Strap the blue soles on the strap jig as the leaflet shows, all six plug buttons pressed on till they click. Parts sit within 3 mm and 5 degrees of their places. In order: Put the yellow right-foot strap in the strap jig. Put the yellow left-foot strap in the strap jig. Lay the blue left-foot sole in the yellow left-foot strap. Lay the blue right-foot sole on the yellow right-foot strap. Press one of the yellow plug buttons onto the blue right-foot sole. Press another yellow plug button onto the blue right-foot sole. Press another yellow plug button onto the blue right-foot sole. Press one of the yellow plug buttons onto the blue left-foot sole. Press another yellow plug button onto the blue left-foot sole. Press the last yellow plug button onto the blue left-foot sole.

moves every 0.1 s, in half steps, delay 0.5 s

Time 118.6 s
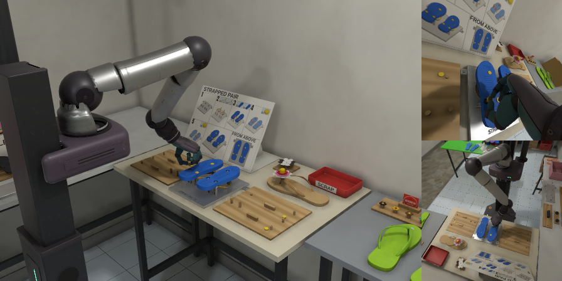C523 R475687627500600500599500515002t518534606i518557608m506545565r490542559l478541553e486570577

R499506497
hold
hold
hold
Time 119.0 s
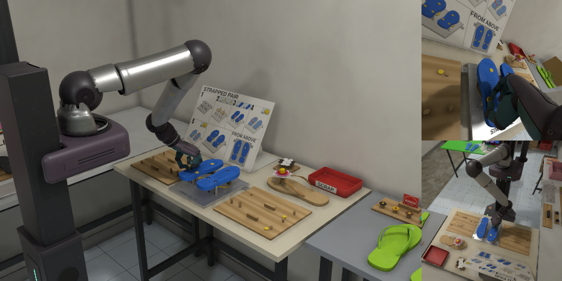C523 R475690627500600500599500515002t518534606i518557608m506545565r490542559l478541553e486572578

hold
hold
R499498497t499502500i501496498r499501499
R498494499
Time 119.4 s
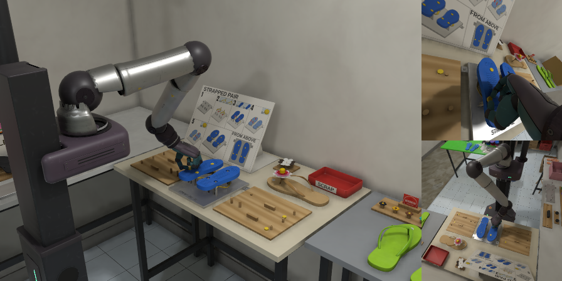C523 R475691627501600500599499514002t518534606i519557608m506545565r490542559l478541553e486573578

hold
hold
R497496498
R498498499t500503498
